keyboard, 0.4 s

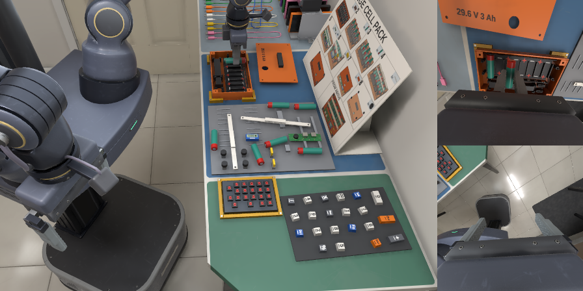R -209 499 276, 0 100 0, -40 0 -92, 110. L 61 716 951, 0 100 -1, 7 -1 -100, 17. Base. Camera 777, 1 77 63, 100 -1 0

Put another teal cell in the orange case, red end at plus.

L> a3 f8 w6 x17
